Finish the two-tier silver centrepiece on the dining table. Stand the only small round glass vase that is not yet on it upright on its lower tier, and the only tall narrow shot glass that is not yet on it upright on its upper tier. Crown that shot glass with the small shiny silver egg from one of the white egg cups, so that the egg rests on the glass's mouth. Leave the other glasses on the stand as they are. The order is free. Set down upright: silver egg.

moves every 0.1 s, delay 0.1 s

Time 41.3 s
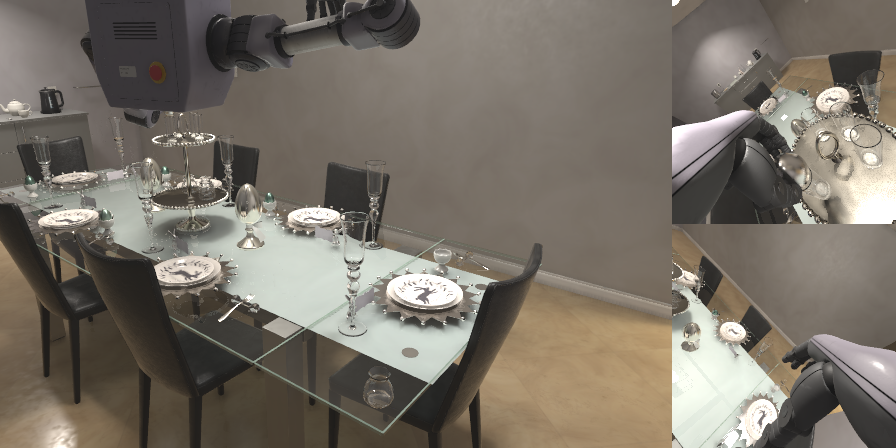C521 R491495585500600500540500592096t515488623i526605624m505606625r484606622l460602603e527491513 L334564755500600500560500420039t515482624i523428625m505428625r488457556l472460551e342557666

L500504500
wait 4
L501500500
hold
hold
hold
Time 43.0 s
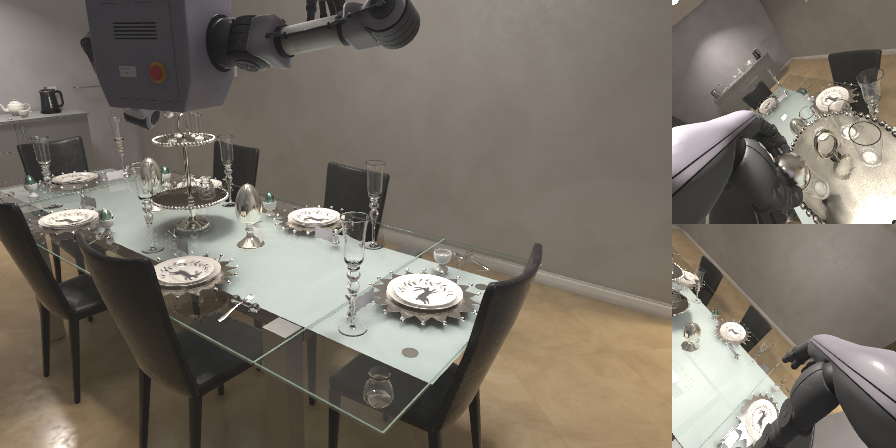C521 R491495585500600500540500592096t515488623i526605624m505606625r484606622l460602603e527491513 L334565755500600500560500420045t515485624i523425625m505425625r488457556l472460551e342558665

Lt500502500r500503506
Lr500503507l500501504
L500496501t500501500i500497500m500498500r500501506l500501504
L500490501t500504500i501494500m500495500r500500504l500501504
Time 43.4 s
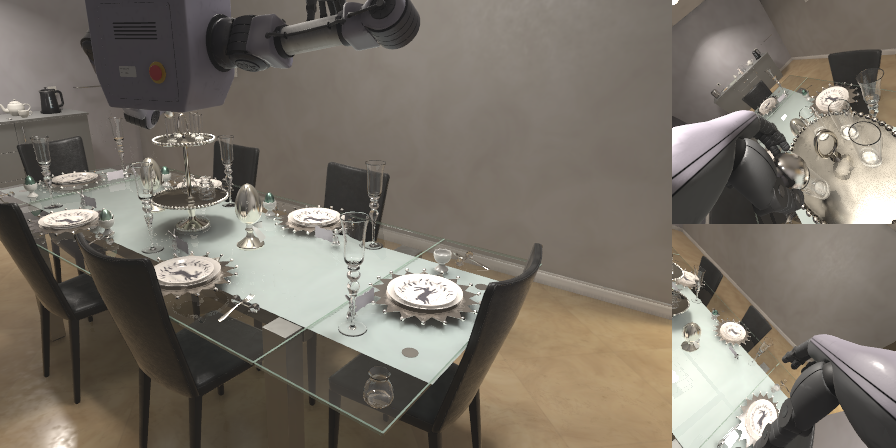C521 R491495585500600500540500592096t515488623i526605624m505606625r484606622l460602603e527491513 L334565755500600500560500420054t515488624i524419625m505419625r489460563l473461556e342557665

L500481500t500505500m500495500
L500474499m500496500r500500501l500501502
L501465500500501499500t500501500i500499500r500500501
L503456500501502498500t500504500i500497500m500496500
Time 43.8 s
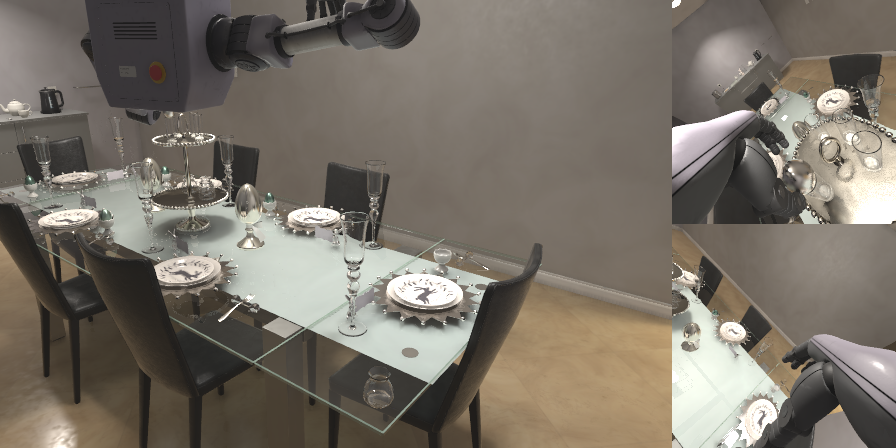C521 R491495585500600500540500592096t515488623i526605624m505606625r484606622l460602603e527491513 L335555755500600500560500420063t515492624i524414625m505414625r489460566l473462559e343553669

L513458498501503496500t500506500i501494500m500493500
L529472495501505494500t500506500m500494500
L541493493501507493500
L547510492502508492500
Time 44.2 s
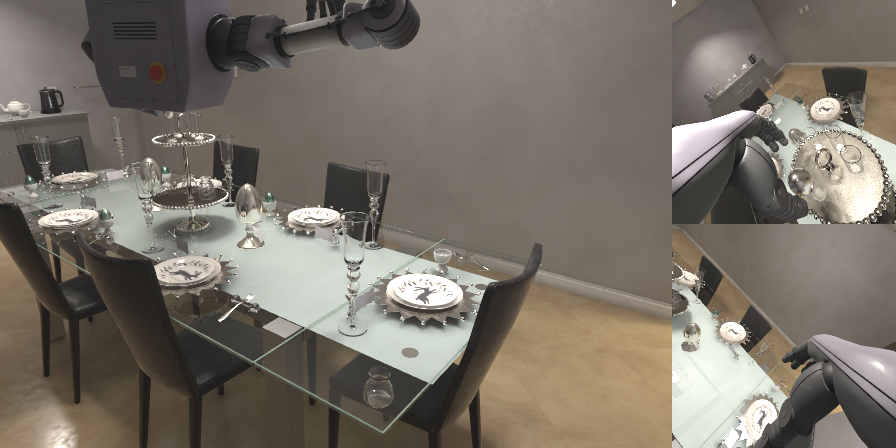C521 R491495585500600500540500592096t515488623i526605624m505606625r484606622l460602603e527491513 L345543754508600502554497416075t515498624i525408625m505408625r489460566l473463559e349549672

L545523492502508491500
L543529493502508490500
L542532494503509490500
L541534493503509490500
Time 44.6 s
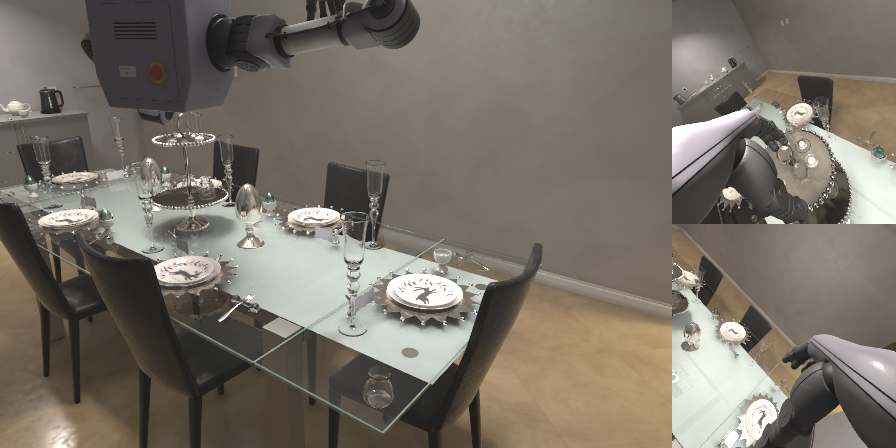C521 R491495585500600500540500592096t515488623i526605624m505606625r484606622l460602603e527491513 L364554751521598504543494410075t515499624i525408625m505408625r489460566l473463559e354558665

L540534493502508490500
L539535494502508490500
L538535494502508491500
L538536494502507492500
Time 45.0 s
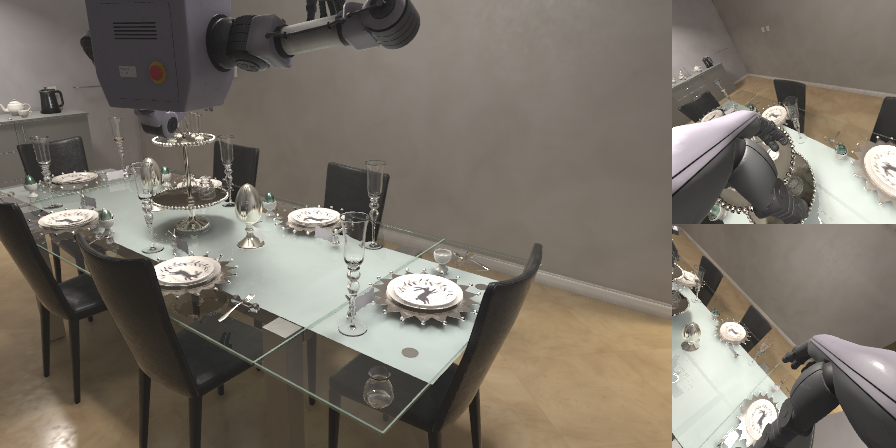C521 R491495585500600500540500592096t515488623i526605624m505606625r484606622l460602603e527491513 L380568748534594503532492405076t515499624i525408625m505408625r489460566l473463559e359566656

L535533495502506493500
L528527495502504495500
L518518497501503497500
L509509499
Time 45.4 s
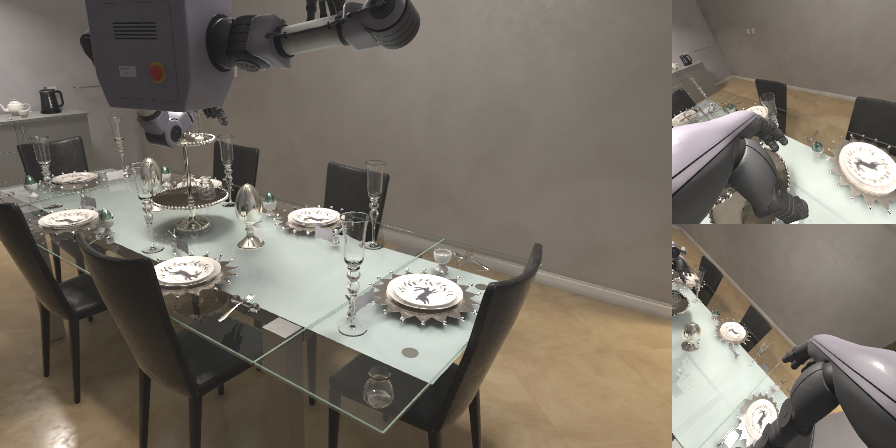C521 R491495585500600500540500592096t515488623i526605624m505606625r484606622l460602603e527491513 L392578746541591503525492404076t515499624i525408625m505408625r489460566l473463559e363571651

L502502500
hold
hold
B499498498
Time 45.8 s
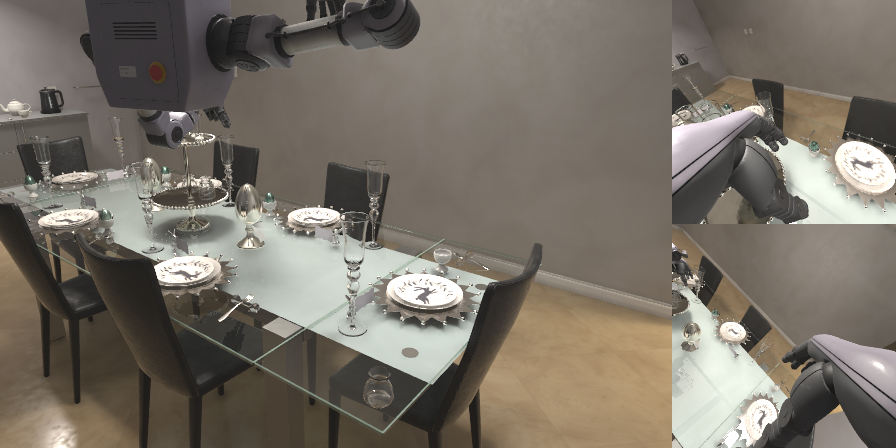C521 R491495585500600500540500592096t515488623i526605624m505606625r484606622l460602603e527491513 L393580746541591502524492403076t515499624i525408625m505408625r489460566l473463559e364571649

B496493491
B492487482
B487479471
B482472461
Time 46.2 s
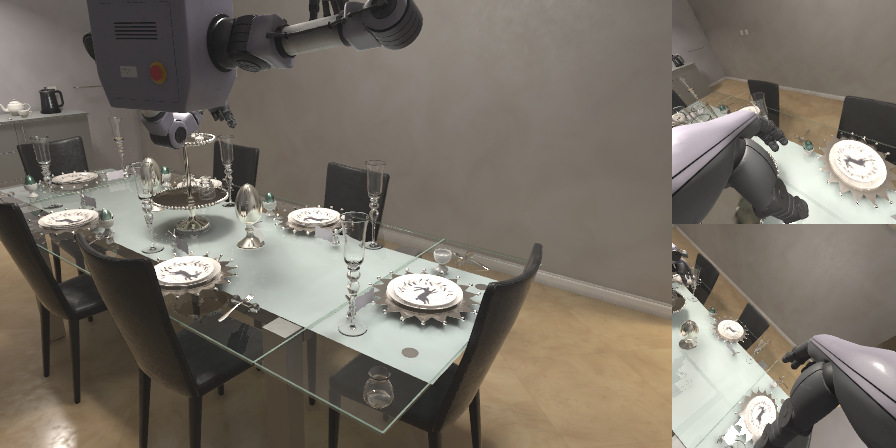C521 R494496577500600500544500590096t515488623i526605624m505606625r484606622l460602603e528491503 L404579741541591500520492402076t515499624i525408625m505408625r489460566l473463559e371571646

B477466452
B472460444
B469455437
B465450429
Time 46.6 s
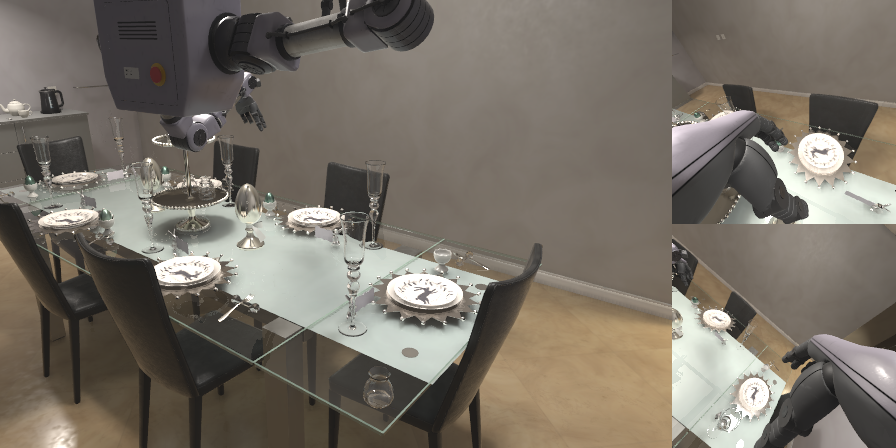C521 R504495545500600500557500582096t515488623i526605624m505606625r484606622l460602603e526491467 L441579722541591494505492400076t515499624i525408625m505408625r489460566l473463559e393571633

B463447424
B460444421
B459443418
B458442416
